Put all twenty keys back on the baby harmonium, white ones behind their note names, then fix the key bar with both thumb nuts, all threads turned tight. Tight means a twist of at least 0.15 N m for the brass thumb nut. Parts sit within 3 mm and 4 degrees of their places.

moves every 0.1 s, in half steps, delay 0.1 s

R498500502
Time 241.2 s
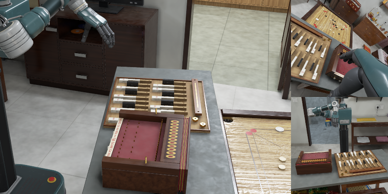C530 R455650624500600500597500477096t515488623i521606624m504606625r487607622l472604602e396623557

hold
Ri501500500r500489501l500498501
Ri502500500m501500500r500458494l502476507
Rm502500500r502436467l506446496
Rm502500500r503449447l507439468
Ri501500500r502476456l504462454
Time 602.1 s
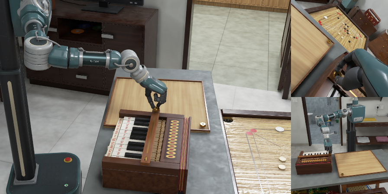C530 R515702595501600501600499509000t513537623i519559624m506545570r490542562l479541556e409644579

R498504500t506508497
Rt501493501i497506501
Rt500491501i498509501
Rt498491501i500509501
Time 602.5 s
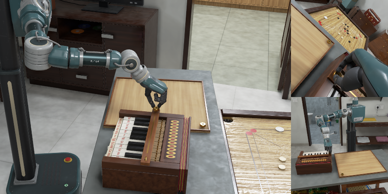C530 R515702595501600501600499509003t517535623i516561624m506545570r490542562l479541556e409644579

Rt493495501i505505501
Rt488501500i511499500
Rt486505500i513495500
Rt490507500i509493500
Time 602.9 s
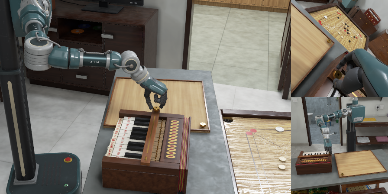C530 R515703595501600501600499509012t507529624i523567625m506545570r490542562l479541556e409644579

Rt498509500i503492499
Rt506511499i496489498
Rt510514498i494487496
Rt511510499i495492498
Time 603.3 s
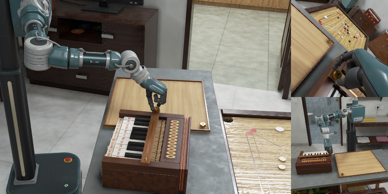C530 R514703595501600501600499509001t503535624i527557624m506545570r490542562l479541556e409644579

hold
Rt510508498i497496498
Ri496496498
Rt510509497
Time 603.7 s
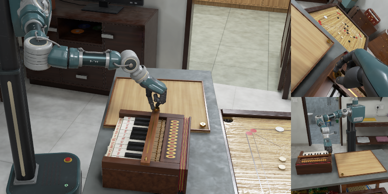C530 R514702595501600501600499509000t506536625i524555624m506545570r490542562l479541556e409644579

Rt510510496i495496497
Rt510510496i495495497
Rt509510496
Ri498493498
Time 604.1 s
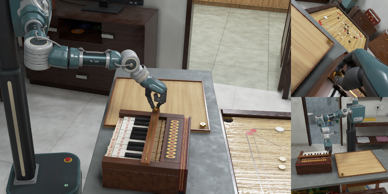C530 R515702595501600501600499509000t514537623i518559624m506545570r490542562l479541556e409644579

Rt501494501i498505501
Rt500492501i498508501
Rt499491501i498510501
Rt496493500i503506500
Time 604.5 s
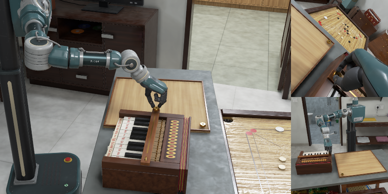C530 R515703595501600501600499509008t516532624i516565625m506545570r490542562l479541556e409644579

Rt490499500i509501500
Rt486504500i513496500
Rt487507500i512494500
Rt494508500i505492500
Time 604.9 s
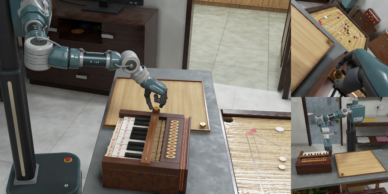C530 R515703595501600501600499509011t504530624i526566625m506545570r490542562l479541556e409644579

Rt503510499i498490498
Rt509513498i494487497
Rt512510499i494491498
hold
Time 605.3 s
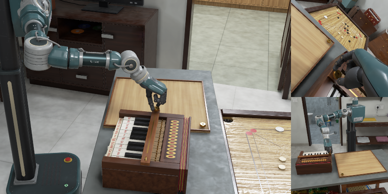C530 R514703595501600501600499509000t503536624i526556624m506545570r490542562l479541556e409644579

Rt510508498i497495498
Ri497496498
Rt509509497i496496497
Rt510509496i496496497
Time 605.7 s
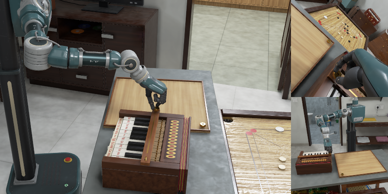C530 R515702595501600501600499509000t507536624i524556624m506545570r490542562l479541556e409644579

Rt510510496i495495497
Rt509510496
Rt507507497i497493497
Rt502495501i497505501
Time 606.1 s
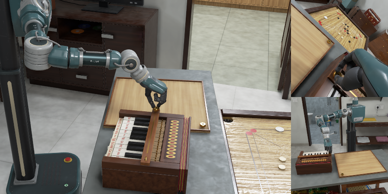C530 R515702595501600501600499509000t514537623i518559624m506545570r490542562l479541556e409644579

Rt501493501i497507501
Rt500491501i498509501
Rt498492501i501507501
Rt493497500i507503500
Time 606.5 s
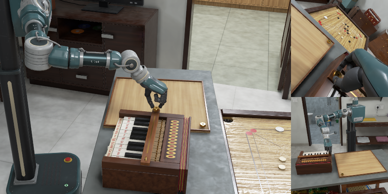C530 R515703595501600501600499509011t516530624i515567625m506545570r490542562l479541556e409644579

Rt488502500i512498500
Rt486506500i513494500
Rt491507500i508493500
Rt499509500i501491499
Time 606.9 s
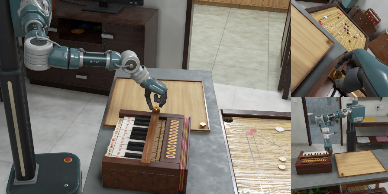C530 R515703595501600501600499509009t502531624i529565625m506545570r490542562l479541556e409644579

Rt507512499i495488497
Rt510514498i494487496
Rt511510499i496493498
Rt510508498i497496498
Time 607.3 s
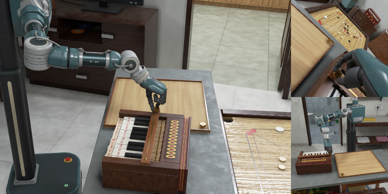C530 R514703595501600501600499509000t504537625i526554624m506545570r490542562l479541556e409644579

Ri496497499
Rt510508497i496497498
Rt510509497i496496498
Rt510510496i496495497
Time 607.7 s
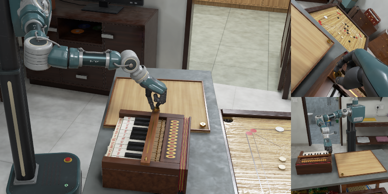C530 R515702595501600501600499509000t508535624i523557624m506545570r490542562l479541556e409644579

Rt509510496i495494497
Rt508509496
hold
Rt500494501i497506501
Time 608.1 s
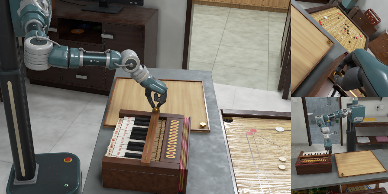C530 R515702595501600501600499509000t516537623i517559624m506545570r490542562l479541556e409644579

Rt499491501i498509501
Rt498491501i499510501
Rt494494501i504506501
Rt489500500i510500500
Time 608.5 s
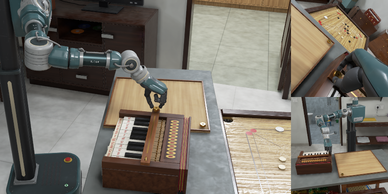C530 R515703595501600501600499509012t516529624i516568625m506545570r490542562l479541556e409644579

Rt486505500i513495500
Rt488507500i511494500
Rt496508500i504492500
Rt504511499i497490498
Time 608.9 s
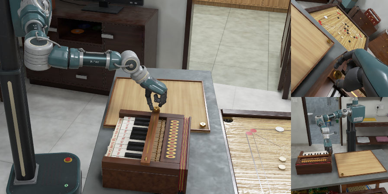C530 R515703595501600501600499509007t500533624i530563625m506545570r490542562l479541556e409644579

Rt510513498i494487496
Rt512510499i495491497
hold
Rt509508498i496496499
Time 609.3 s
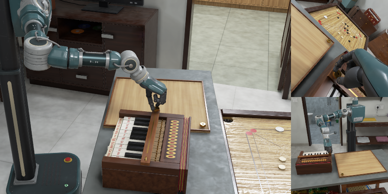C530 R514703595501600501600499509000t505537625i526555624m506545570r490542562l479541556e409644579

Rt509508497i496496498
Rt510508497i496496498
Rt510509496i496496497
Rt510509496i496495497
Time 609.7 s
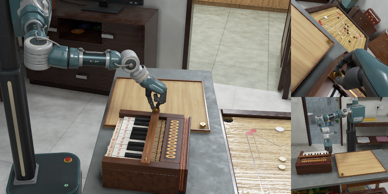C530 R515702595501600501600499509000t509536624i522557624m506545570r490542562l479541556e409644579

Ri496494497
Rt506508497i497493498
R498504500t501495501i496505501
Rt500492501i497508501
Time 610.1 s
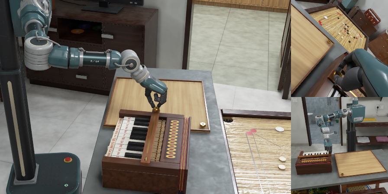C530 R515702595501600501600499509000t516537623i517559624m506545570r490542562l479541556e409644579

Rt500491501i499510501
Rt497493501i502507501
Rt492498500i508502500
Rt487503500i512497500
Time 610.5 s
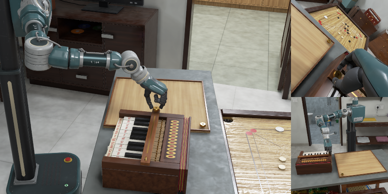C530 R515703595501600501600499509014t514528624i517569625m506545570r490542562l479541556e409644579

Rt486506500i512494500
Rt493508500i507493500
Rt501510499i500490498
Rt508513499i494488497
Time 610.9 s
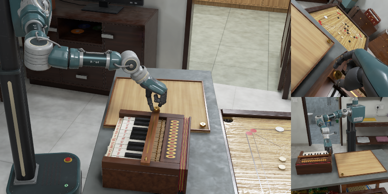C530 R515703595501600501600499509005t500533624i530562625m506545570r490542562l479541556e409644579

Rt510514498i493488496
Rt511509499i496494498
hold
Rt510508497i497496498
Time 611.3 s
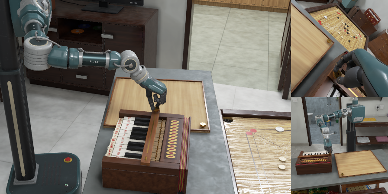C530 R514703595501600501600499509000t505536625i525556624m506545570r490542562l479541556e409644579

Rt510509497i496496498
Rt510509497i495496498
Rt510510496i495495497
Rt510510496
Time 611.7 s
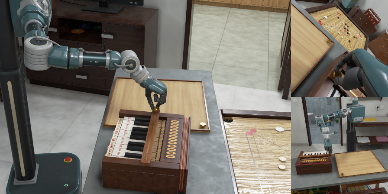C530 R515703595501600501600499509002t510535624i521558624m506545570r490542562l479541556e409644579

Ri497493497
hold
Rt500493501i497506501
Rt499491501i498509501
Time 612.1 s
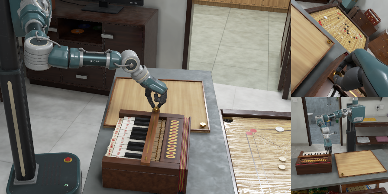C530 R515702595501600501600499509001t517537623i516560624m506545570r490542562l479541556e409644579

Rt498491501i500509501
Rt493495501i505505501
Rt489501500i511499500
Rt486505500i513495500
